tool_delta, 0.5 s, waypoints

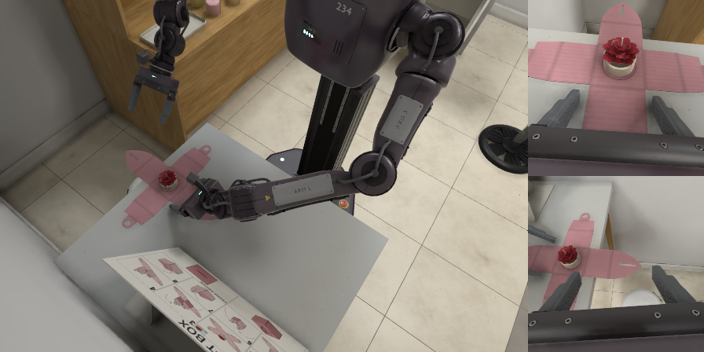R -293 800 693, -33 67 -66, -89 0 45, 96. L -174 922 497, -61 64 46, 60 0 80, 96. Base. Camera 938, 5 85 52, 100 -6 0

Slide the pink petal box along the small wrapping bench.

R500499500500500500500 L497501503501500500484 B500500500
